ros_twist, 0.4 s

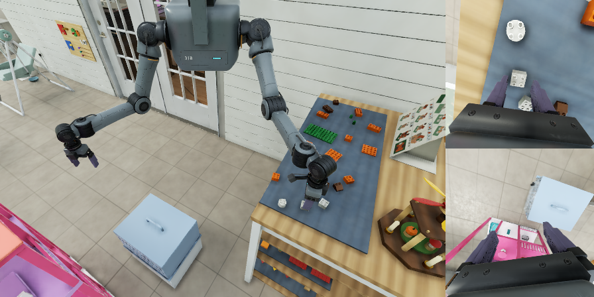R 415 -602 857, 0 0 -100, 0 100 0, 94. L 604 464 911, 0 0 -100, -96 28 0, 48. Base. Camera 1125 180 1698, -71 -7 -70, -8 100 -2

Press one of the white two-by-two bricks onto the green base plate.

right_twist: {linear: {x: 0.000, y: 0.000, z: 0.000}, angular: {x: 0.00, y: 0.00, z: 0.00}}
right_gripper: {position: 0.094}
left_twist: {linear: {x: 0.007, y: -0.004, z: -0.051}, angular: {x: 0.01, y: 0.00, z: 0.01}}
left_gripper: {position: 0.048}
cmd_vel: {linear: {x: 0.000, y: 0.000}, angular: {z: 0.000}}
